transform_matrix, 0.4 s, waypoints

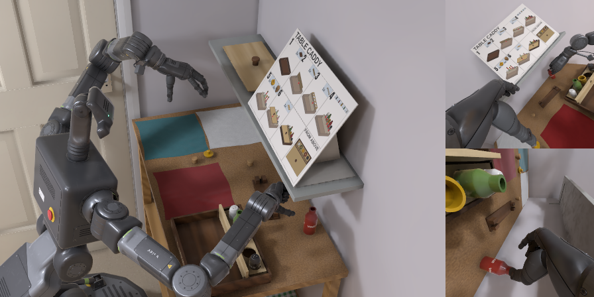R 612 -378 133, 73 -19 -65, 25 97 0, 30, tips 15 16 124, 15 78 125, 6 43 74, -10 40 66, -21 40 59. L 450 -11 392, 21 -16 -97, -77 58 -26, 96, tips 15 12 123, 21 -106 124, 4 -106 125, -13 -107 122, -28 -104 102. Base. Camera -270 -1378 1468, 41 65 -64, 86 -52 2
right matrix: -0.632 0.253 0.733 0.612 0.168 0.967 -0.189 -0.378 -0.757 0.003 -0.654 0.133; gripper: 0.030; thumb: 0.015 0.016 0.124; index: 0.015 0.078 0.125; middle: 0.006 0.043 0.074; ring: -0.010 0.040 0.066; little: -0.021 0.040 0.059
left matrix: -0.601 -0.773 0.205 0.450 -0.800 0.580 -0.155 -0.011 0.001 -0.257 -0.966 0.392; gripper: 0.096; thumb: 0.015 0.012 0.123; index: 0.021 -0.106 0.124; middle: 0.004 -0.106 0.125; ring: -0.013 -0.107 0.122; little: -0.028 -0.104 0.102
base: 0.000 0.000 0.000

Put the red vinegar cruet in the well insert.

right matrix: -0.619 0.259 0.742 0.689 0.168 0.966 -0.198 -0.406 -0.768 0.002 -0.641 0.103; thumb: 0.016 0.016 0.124; index: 0.015 0.077 0.125; middle: 0.007 0.043 0.074
left matrix: -0.601 -0.773 0.205 0.450 -0.799 0.580 -0.156 -0.011 0.001 -0.257 -0.966 0.392
base: 0.000 0.000 0.001
